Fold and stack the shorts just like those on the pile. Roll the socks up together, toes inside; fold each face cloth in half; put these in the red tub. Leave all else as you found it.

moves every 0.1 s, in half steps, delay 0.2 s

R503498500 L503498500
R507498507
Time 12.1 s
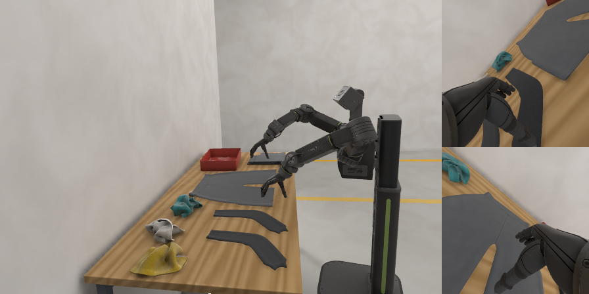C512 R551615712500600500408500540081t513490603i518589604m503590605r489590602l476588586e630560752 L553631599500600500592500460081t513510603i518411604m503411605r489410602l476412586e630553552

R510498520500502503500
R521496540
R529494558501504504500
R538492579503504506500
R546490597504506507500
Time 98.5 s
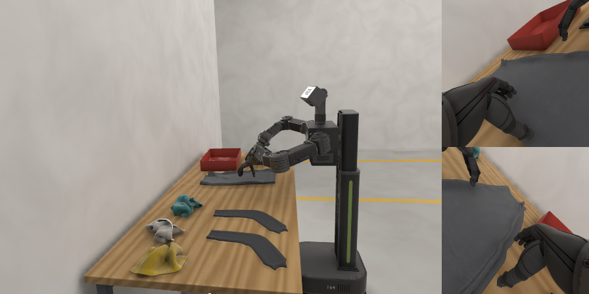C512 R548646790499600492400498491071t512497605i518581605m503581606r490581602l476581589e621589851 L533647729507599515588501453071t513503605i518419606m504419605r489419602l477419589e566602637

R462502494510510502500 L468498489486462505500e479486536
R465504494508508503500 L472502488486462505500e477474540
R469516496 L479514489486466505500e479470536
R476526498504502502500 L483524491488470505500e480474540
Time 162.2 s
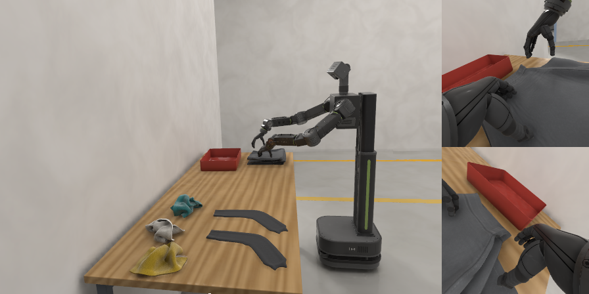C512 R573639887506598483400505493071t513498604i517581605m503581605r489581602l477581589e667591918 L580646840518590539581509442070t512502604i518419605m503420605r489418601l477420590e642599755

R561442507505502509500t500503500i500497500m500497500r500497500l500498501 L525422477490492512500t501496500i500503500m500503500r500503500l500501500
R568438506509502513500t500507501i500497501 L528418469485490516500t501494500m500501500r500507500l500503501
R573438506509502516500t500503500i500497500l500497501 L530420462482488519500t501484500i500508501m500504500r500504500l500501500
R575440504509502516500t500506500i500497500m500499500r500498500l500498501 L530422453481488520500t500499500i500502500
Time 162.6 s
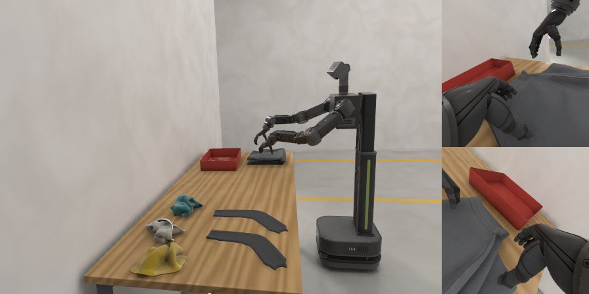C512 R580631888503599485400502494067t513500604i517579605m503579605r489579602l477580590e673591927 L582636837513592537582511444066t512500605i518421605m503421605r489420602l477422591e643595748

R576442503511502517500t500513500i500493500m500497500r500496500l500497501 L530426447479488522500t500491500i500506500m500504500r500502500l499499500
R575446502511502517500t500501500i500498500m500496500r500497500 L528432442479488522500t500505499i500500499
R575448502509502516500t500509500i500495500m500496500r500496500l500497501 L528436436479488519500t500501500m500503500l499500500
R574452500509502516500t500495500i501500500m500497500r500498500 L527442432479488519500i499500500r500502500
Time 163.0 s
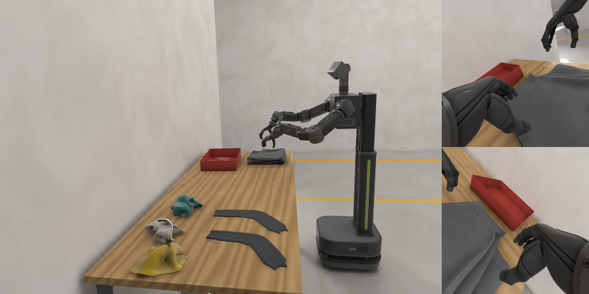C512 R591622889494599491400493495053t513510605i517573605m503577605r489576602l477577591e682590936 L586624830500596528585515449053t512491605i518427606m503425605r489424602l477425592e645590739

R572456502508502514500t500498500i501499500m500498500r500497500l500498500e545484537 L527448429481488518500i500502500m500503500r500503500l500502500
R565462500509502513500m500498500 L524458432482490516500t500495500i500503500m500501500l500501500
R558468501508502512500m500498500l500499500 L521464437485492514500t500499500i500502500m500501500l500501500
R545476499505500509500t500504500i500498500m500499500 L518474448488494511500t500495500i500503500m500502500
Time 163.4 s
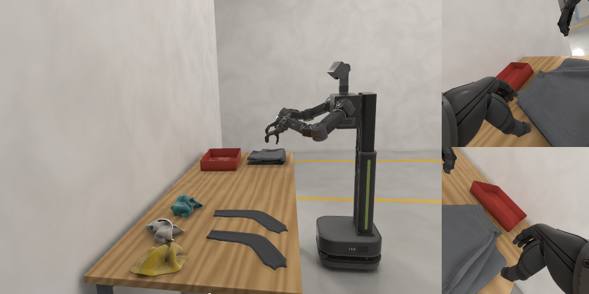C512 R602615890485599496401485496052t513508605i518572605m504573605r489573602l477574592e690588942 L590616819488598517586518453053t512494605i517428605m503428605r489427602l477426592e649585731

R535482500504500507500t500500499i500499500m500499500 L513480461491494508500t500501500i500500501m500501500
R524490500t500499500 L510488475i500499500
Rt500498500 L505494487497498503500i500499500
hold
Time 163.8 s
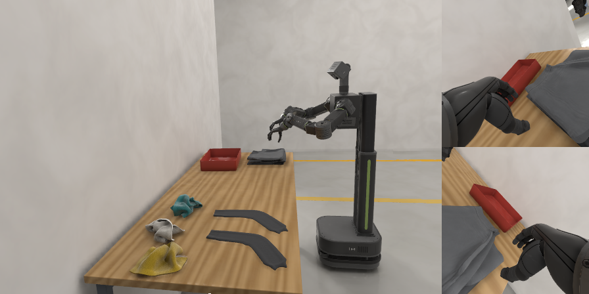C512 R609611890479598499402479496050t513509604i518571605m504572605r489572602l477574592e694587945 L592611810482598510587521455049t512491605i518430606m503429605r489428602l477427592e652582726

hold
hold
hold
hold
L501500499
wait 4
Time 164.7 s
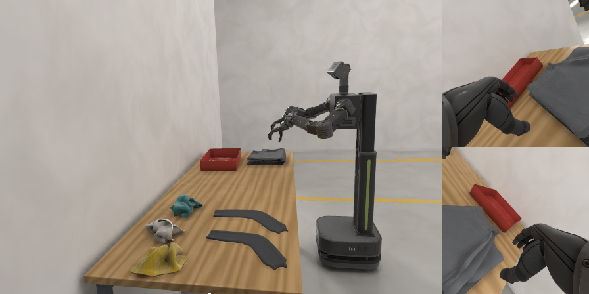C512 R610611890479598499402479496051t512507605i518571605m504571605r489572602l477573592e694587945 L592611809481598510587521455050t512492605i518429605m503429605r489428602l477427592e652582726

B500502500
B501505500
B501510500
L502500496 B501514500
B502518500
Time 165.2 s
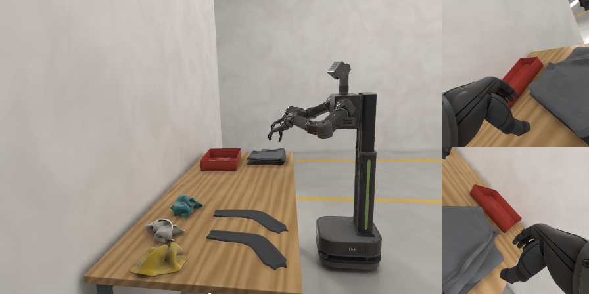C512 R609611889479598499402479496051t512507605i518571605m504571605r489572602l477573592e693587943 L591611808481598509587521455050t512492605i518429605m503429605r489428602l477427592e651582724

B503521500
B503525500
B503529500
B503533500
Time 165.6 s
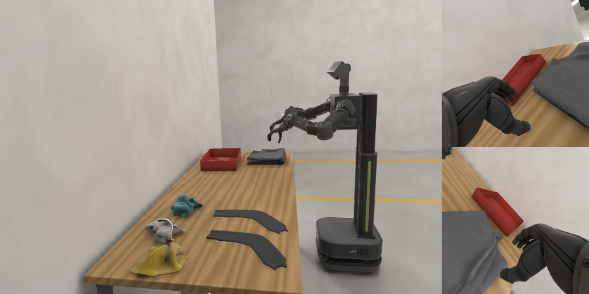C512 R606611880479598499402479496051t512507605i518571605m504571605r489572602l477573592e691587935 L589611799481598509587521455050t512492605i518429605m503429605r489428602l477427592e649582716

B504536500
B504539500
B505543500
B505547500
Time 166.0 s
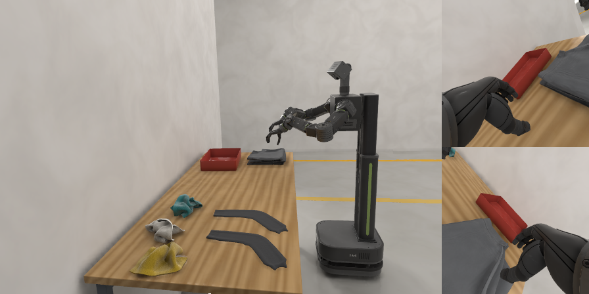C512 R602611865479598499402479496051t512507605i518571605m504571605r489572602l477573592e686587920 L584611785481598509587521455050t512492605i518429605m503429605r489428602l477427592e644582701

R500498497 B505550500
B505552500
B506555500
B507557500
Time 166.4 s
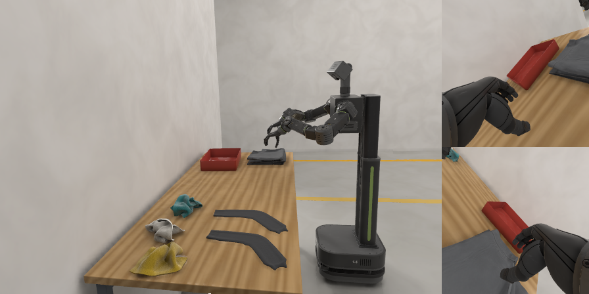C512 R595611845479598499402479496051t512507605i518571605m504571605r489572602l477573592e679587900 L577611765481598509587521455050t512492605i518429605m503429605r489428602l477427592e637582681

B507560500
B507562500
B507565499
B507567499
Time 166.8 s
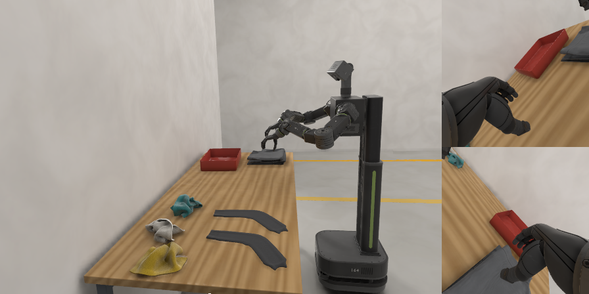C512 R586611821479598499402479496051t512507605i518571605m504571605r489572602l477573592e671587876 L569611741481598509587521455050t512492605i518429605m503429605r489428602l477427592e629582657

B507569500
B507570500
B508571500
B508572500
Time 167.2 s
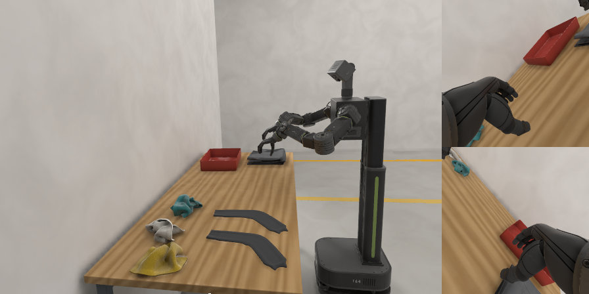C512 R577611793479598499402479496051t512507605i518571605m504571605r489572602l477573592e662587848 L560611713481598510587521455050t512492605i518429605m503429605r489428602l477427592e620582629

B508573500
B508574500
B508574500
B508575500
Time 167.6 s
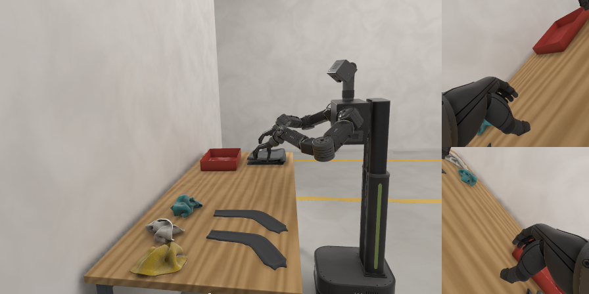C512 R567611764479598499402479496051t512507605i518571605m504571605r489572602l477573592e652587818 L550611683481598510587521455050t512492605i518429605m503429605r489428602l477427592e610582600

B508575500
B508575500
B508574500
B508573500
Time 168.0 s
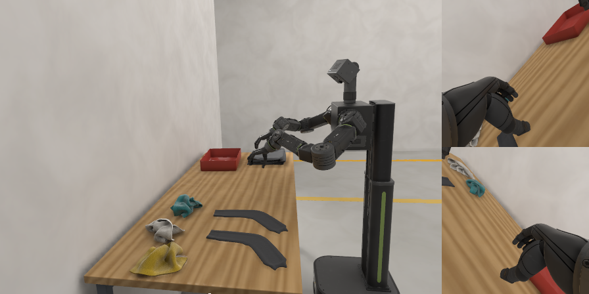C512 R557611733479598499402479496051t512507605i518571605m504571605r489572602l477573592e641587788 L539611653481598510587521455050t512492605i518429605m503429605r489428602l477427592e599582569

B508573500
B508572499
B508571499
B507569500
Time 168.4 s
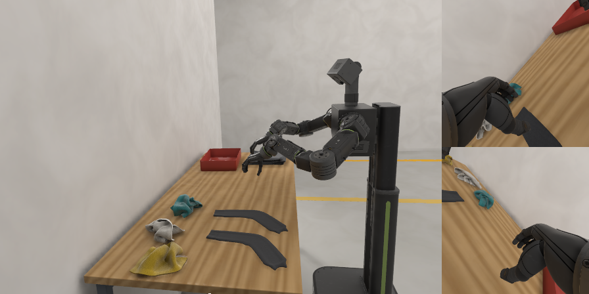C512 R547611704479598499402479496051t512507605i518571605m504571605r489572602l477573592e632587758 L529611623481598510587521455050t512492605i518429605m503429605r489428602l477427592e589582539

B507568500
B507566500
B507564500
B507561500
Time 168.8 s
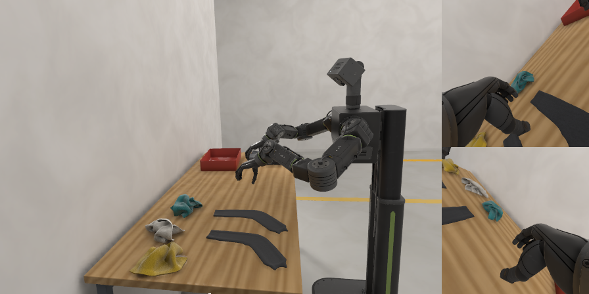C512 R538611676479598499402479496051t512507605i518571605m504571605r489572602l477573592e622587731 L520611595481598510587521455050t512492605i518429605m503429605r489428602l477427592e580582512

B506559500
B506557500
B506554500
B506551500
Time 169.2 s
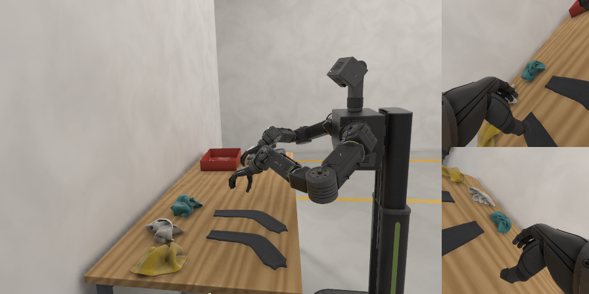C512 R529611651479598499402479496051t512507605i518571605m504571605r489572602l477573592e614587706 L512611571481598510587521455050t512492605i518429605m503429605r489428602l477427592e572582487

B505548500
B505545500
B504542500
B504539500
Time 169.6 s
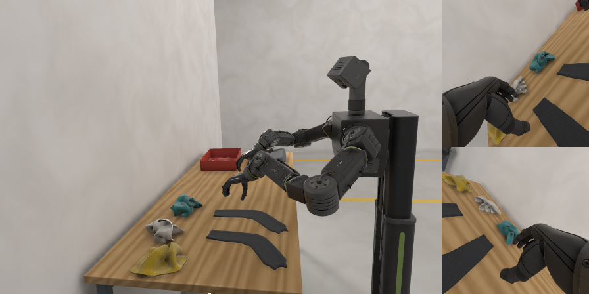C512 R523611632479598499402479496051t512507605i518571605m504571605r489572602l477573592e607587686 L505611551481598510587521455050t512492605i518429605m503429605r489428602l477427592e565582468

B504535500
B504531500
B503528500
B502524500
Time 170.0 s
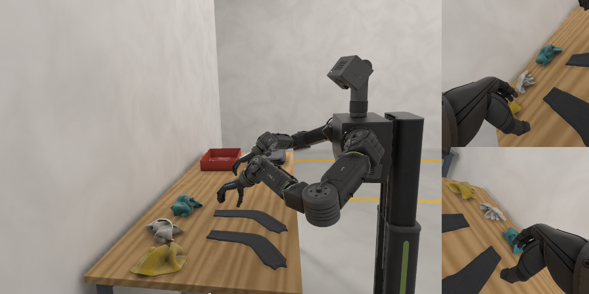C512 R518611617479598500402479496051t512507605i518571605m504571605r489572602l477573592e602587672 L500611536481598510587521455050t512492605i518429605m503429605r489428602l477427592e560582453

B502520500
B502516500
B501512499
B501508499
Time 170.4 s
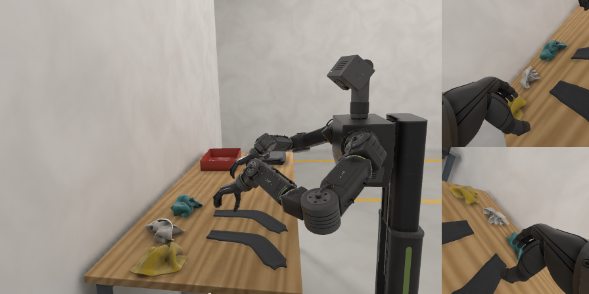C512 R515610608479598500402479496051t512507605i518571605m504571605r489572602l477573592e599587663 L497611528481598510587521455050t512492605i518429605m503429605r489428602l477427592e557582444

hold
hold
hold
hold
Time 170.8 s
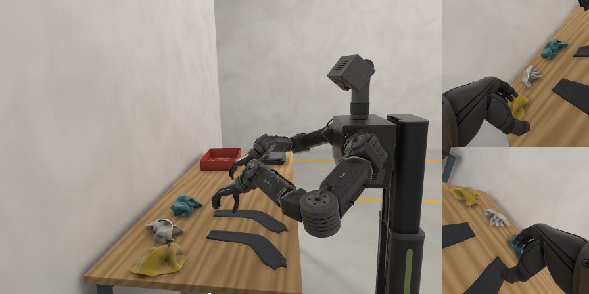C512 R514611607479598499402479496051t512507605i518571605m504571605r489572602l477573592e599587661 L496611526481598510587521455050t512492605i518429605m503429605r489428602l477427592e556582443

hold
hold
R499502501 L508502506500502500500
R494506505499502499500 L518504516499504499500r500501500
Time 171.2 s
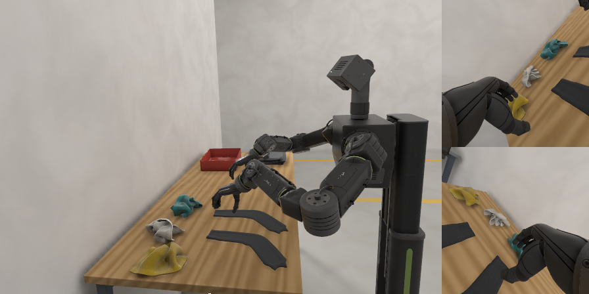C512 R514611607479598499402479496051t512507605i518571605m504571605r489572602l477573592e599587661 L496611526481598510587521455050t512492605i518429605m503429605r489428602l477427592e556582443

R488510508500504497500 L529510528499508499500
R483516511500506497500t500501500r500499500l500499500 L538514538497510497500t500501500l500501500
R477520513500506494500m500499500 L549520550497514497500t500496500i500503500m500501500
R474526516500508494500m500500501 L558524558496516496500t500499500i500501500r500501500
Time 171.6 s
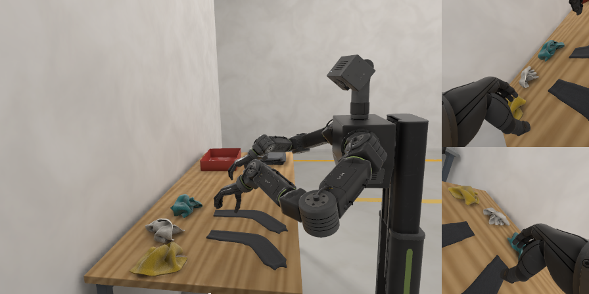C512 R513612608480598500402480498051t512508605i518571605m504571605r489572602l477573592e598588661 L500613530482598510585520452050t512492605i518429605m503429605r489429602l477427592e555583444

R472530517500508494500t500505500i500497500m500499500 L564528563496520496500t501495500i500503500m500502500
R471532519500510494500t500501500i499500500r500499500l500499500 L565532565496520496500t500500499i500501500m500501500
R470534517500510494500i500499500 L567534566497520494500t500501500i500499500
R470536517500510494500m500499500r500499500 L567536566497520494500t500502500i500499500r500501500l500501500
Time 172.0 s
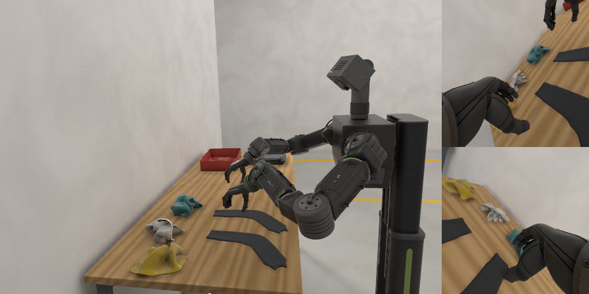C512 R508617611484599500401484502047t513510605i518569605m504571605r489571602l477572592e596589659 L509617539485599509581517443045t513489605i518432605m503431605r489429602l477428592e553588449

R471538516500508494500 L565536565497520494500
R472538517499508493500r500499500 L564536563497520494500
R474540516499508493500m500499500 L565538562496520496500e487528545
R474540516499510493500t500501500l500499500 L565540562496520496500t500499500
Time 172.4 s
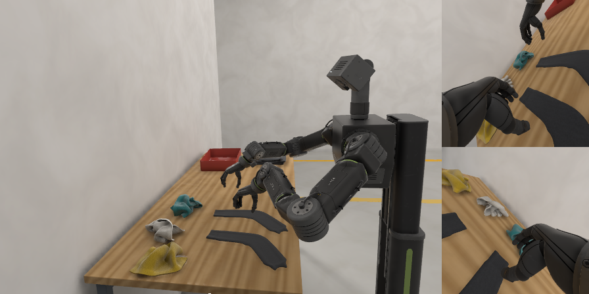C512 R503623613487599501401487507048t512509605i518569605m504570605r490570602l477571592e593591656 L519623550489599509575514435048t512491605i518431605m503431605r489430602l477429592e551593456

R474542516500510494500i500499500 L565542562496520496500i500501500m500501500
R474542513500510494500r500499500 L565542562497520494500r500501500l500501500
R474544513500510494500m500499500 L566542559497520494500
R474542513500508494500m499500500 L566542559496522496500
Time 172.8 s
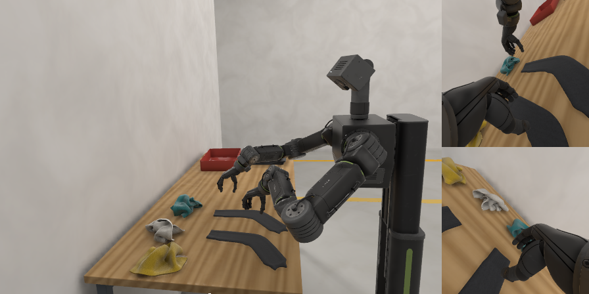C512 R499630616491600501401491512047t513510605i518569605m504569605r490569602l477570592e590593653 L529630559492599507568510427047t513490605i518431605m503431605r489430602l477429592e549598464

R475542515499508496500m500499500 L567542561496522496500
R475540515500506497500t500501500 L567540561496522496500
R477542516500506497500 L567540561496522496500t500499500i500501500m500501500
R478544515500506497500r500499500l500499500 L566544559494522497500t500499500i500501500m501500500r500501500
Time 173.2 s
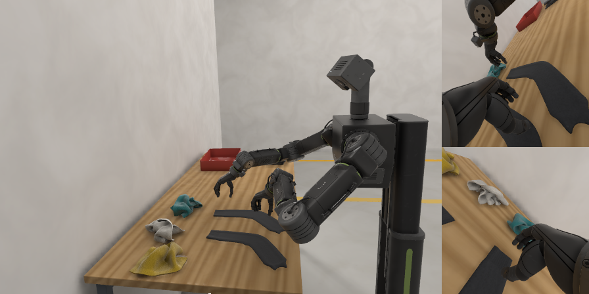C512 R495636618495600501401495516046t513510605i518569605m503568605r490569602l477570592e588595650 L539636569496600505559507419046t513490605i518431605m503431605r489431602l477430592e549603472

R481552512499508496500i500499500 L559554552494526497500t500495500i500503500m500502500e502520552
R484562509500508494500 L551562543494526497500t500499500i500501500m500501500e504518543
R488568505 L534568528497520497500e507516526
R496568501 L519568515499512499500i500499500
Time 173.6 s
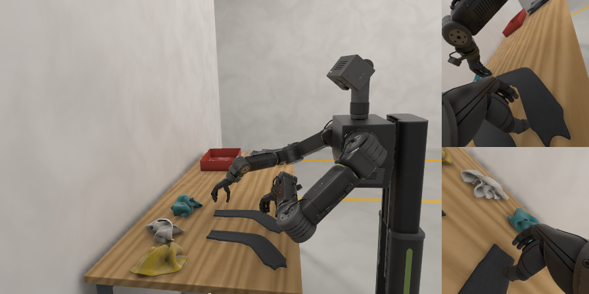C512 R491644621497600500402497520045t513511605i518568605m504568605r490568602l477569592e585597646 L548644578498600503548503412042t513487605i518433605m503433605r489432602l477430592e550607481

R499556499500502500500 L508558503
R501544499 L503544500500502500500t500501500
R501528499 L504528499
hold
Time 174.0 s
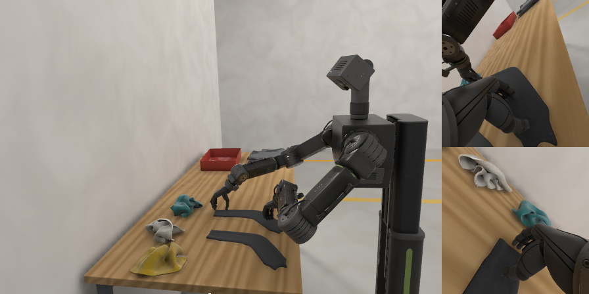C512 R490654621498600500402498521045t513511605i518568605m504568605r490568602l477569592e584600642 L550654580499600502543502410043t513488605i518433605m503433605r489432602l477430592e552610482

R501504499
hold
hold
hold
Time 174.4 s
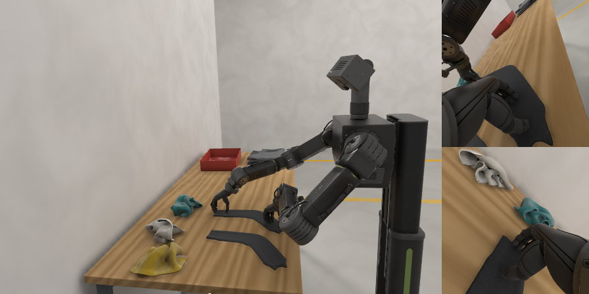C512 R490656621498600500402498522045t513511605i518568605m504568605r490568602l477569592e584601642 L550656580499600502543502410044t512489605i518433605m503433605r489432602l477430592e553611482

L501500499
R501500499 L501502499
R501502499 L501506499
R501504499 L501506499
R501504499 L501508499
L501506499
R501504499 L501506499
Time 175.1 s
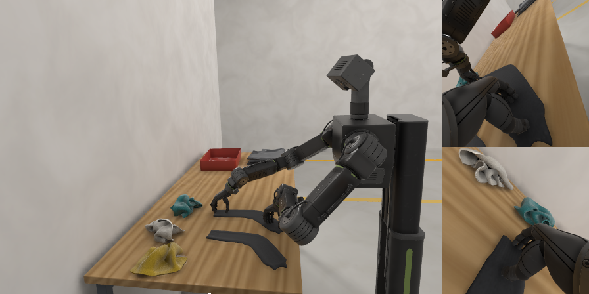C512 R490657621498600500402498522045t513511605i518568605m504568605r490568602l477569592e584601641 L550657580499600502543502410044t512489605i518433605m503433605r489432602l477430592e553611482

R501504499 L501506499
R501506499 L501506499
R501506499 L501506499
R504506499t500505500i500497500m500499500r500496500l500496500 L500506500t500495500i500502500m500501500r500505500l500505500
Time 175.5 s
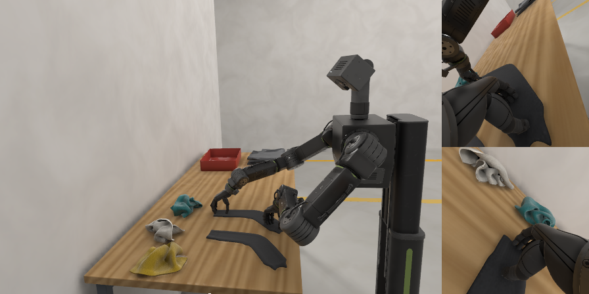C512 R490658621498600500402498522045t513511605i518568605m504568605r490568602l477569592e584602641 L550658580499600502543502410044t513489605i518433605m503433605r489432602l477430592e553611482

R504504499t501519497i499490499m500495499r500494500l500495500 L500506503t501485498i500508499m500504499r500506500l500507500
R507504499t503532491i499483497m500491498l500495500 L498504504t502472493i500514497m500508498r500506500
R507504499t504539485i499479494m500487497r500495500l500496500 Lt504461485i500521495m500512497r500504500l500504500
Rt503527488i500483495m500488498r500494500l500493500 L498504504t504469486i500519495m500512498r500506500l500505500
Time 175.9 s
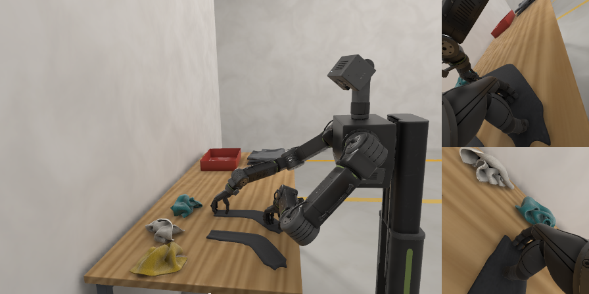C512 R491658621498600500402498522032t512519604i517562605m504566605r490564602l477565592e585602641 L550658580499600502543502410035t512483604i517436605m503435605r489436602l477435592e553611483

R509502498t501508497i500492498r500492500l500492500 L500502503t502487495i500512497r500507500l500507500
R509502498t500498503i500495500m500496501r500492500l500492500 L500502503t500502503i499506499m500504500r500508500l500508500
R509502498t499494504i500496500m500498501r500494500l500494500 L500502503t499507505i499504500m500502501r500506500l500507500
R509504498t499493504i500497500m500499501r500497500l500497500 L498504504t499508504i499502500m500500501l500504500
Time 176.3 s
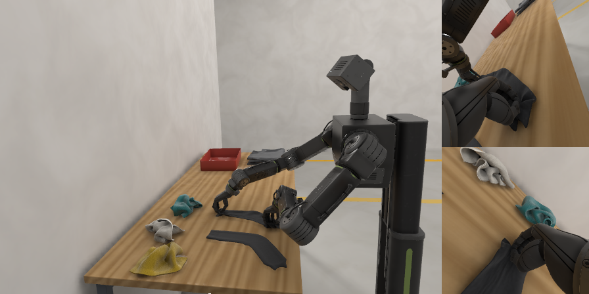C512 R491658621498600500402498522000t514542597i517552603m503554603r490556602l477558592e585602642 L550658581499600502543502410000t515456596i518448603m503447603r489444602l477442592e553612484

Rt499490504i500501501m500501501r500501500l500501500 L498504504t499511505i500498502m500498502r500499500l500499500
R509504498t499489504i500503501 L498504504t499513505i500495502
Rt499489504i500504502r500503500l500503500 L498504504t499513504i501494502m500497502l500497500
R507506499t499494502m500502501r500498500l500498500 L498504504t499508503r500502500l500502500
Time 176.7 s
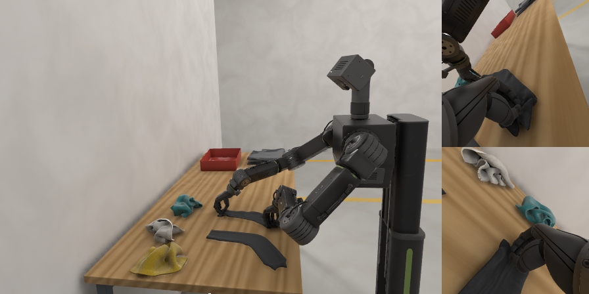C512 R492658620498600500402498522006t513534601i517551604m504553604r490553602l477555592e586602642 L550658581499600502543502410001t513464601i517452603m503448603r489447602l477446592e553612484

R507506499t501506498i500497499m500499500r500496500l500496500 L497504503t500497500i500501500m500500501r500505500l500505500
R509506498t502519492i500490496m500494498r500495500l500495500 L497506503t502484494i500509498m500504499
R509506498t504529484i500483493m500490497 L496506504t504473485i499515494m500507497
R507504499t504525485 L497504506t504473484i499516493m500508497r500502500l500502500
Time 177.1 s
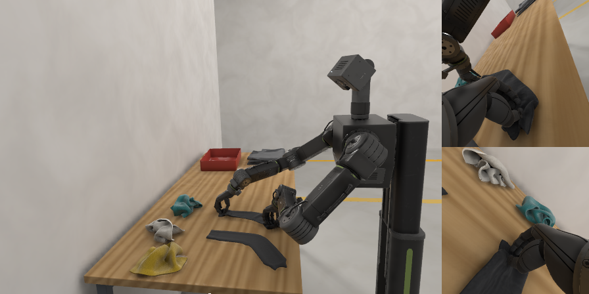C512 R493658620498600500402498522006t513534602i517551604m504553604r490551602l477553592e587603642 L549658582499600502543502410005t513467602i517450604m503448604r489449603l477447592e553612485

R509504498i499484493r500499500l500499500 Lr500502500
R509504498t503521486i498483493m501493497r500498500l500498500 L498502504i500516493l500502500
R509504498t503516490r500497500l500497500 L498504504t506475484i502518493m501504499r500502500l500503500
Rt504517489i498484493 L497504503t506474484m501505499r500502500
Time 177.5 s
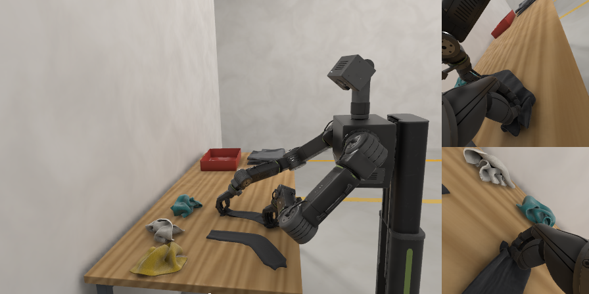C512 R494658620498600500402498522000t513546597i518548603m503548603r490549602l477551592e587603643 L549658583499600502543502410000t511461601i514451604m503454602r489452602l477450592e553612486

R506506500m500493498r500498500l500498500 Li503519492m501505498
Ri495487494m500492497l500498500 Lt505473483m500506498r500502500l500502500
R503502500t502509495i496495498m500495499r500498500l500498500 Lt505479486i501518492r500502500
Rt502505497m500496499r500498500l500498500
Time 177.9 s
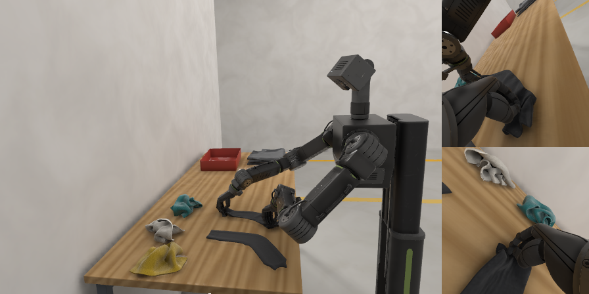C512 R494659620498600500402498522000t515556592i520537599m504544602r490546602l477548592e588603643 L548658584499600502543502410000t512456599i516453604m504455603r489454602l477453592e553612486

R501498499t498480513i498508506m500502504r500496500l500495500 L500500500500500500500i502519492
Rt500481513m500501504r500496500l500495500 Lt505478486m501505498r500501500l499501500
R500500500i501504504m500500503r500496500l500495500 L501500499i501519491
Rt501485509i500499501m500497501r500496500 Lt506478485m501506497r500501500l500501500
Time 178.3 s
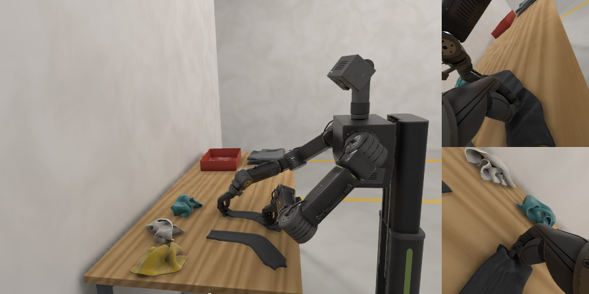C512 R495658620498600501402498522000t511556594i517540603m503542603r490543602l476544592e588603643 L548658584499600502543502410000t512456599i515453604m503455603r489456602l477454592e553612486

Rt501486507i500497499m500496500 Lt505478485i500520491r500501500l500501500
Ri500496499 Lt500509505i500501501m500500502r500504500l500504500
Rt503502499i499491496m501495498 Lt500507505i499503501m499501502r500505500l500505500
Rt505515491i497484492m502492496 Li499504501m499502502
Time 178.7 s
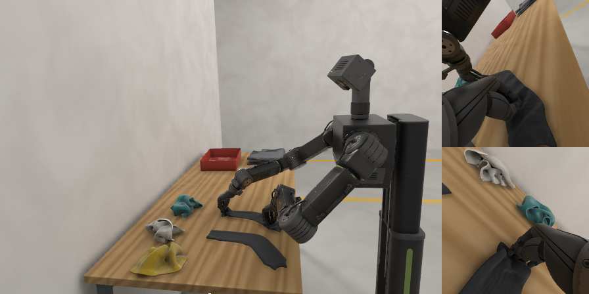C512 R494658620498600500402498522000t511552600i518541605m503540605r490538602l476540592e588603643 L548658584499600502543502410000t513455600i519454605m504455603r489457602l477455592e553612486

Rt507524483i496479488m502490494 Lt500500502i499506500m500504501
Ri496481490 Lt500497500i500507498m500505500
Rt507520486 Lt501496499i500505498
Rt507518487 Lt503482493i498513495m500505497
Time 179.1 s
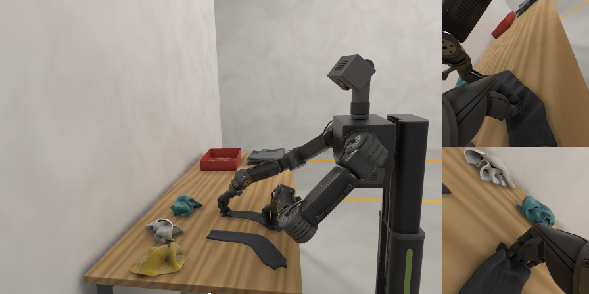C512 R494658620498600500402498522000t511556597i518538604m503535602r490538602l476540592e588603643 L548658584499600502543503410000t512462605i518456606m503458606r489462602l477460592e552611486

Ri497481489m501494498 Lt505468483i497520490m501509495
Rt507518486 Lt507461475i497525486m502511493
Rm501494497 Lt508463476
Rt508519486 Li497523487
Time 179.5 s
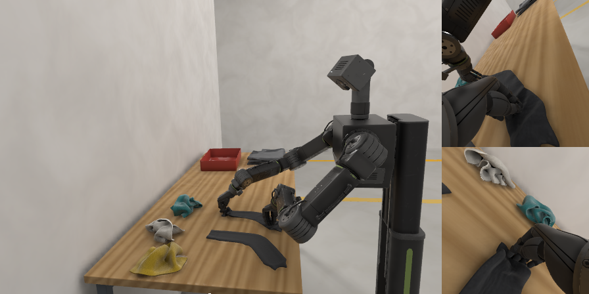C512 R494658620498600500402498522000t510557597i518538604m504534602r490538602l476540592e588603643 L548658584499600502543502410000t510458604i517457606m502459605r489462602l477460592e552612486

Lt507470479i497521488m502509495
Lt507473481
Ri497482489 Lt507478484
hold
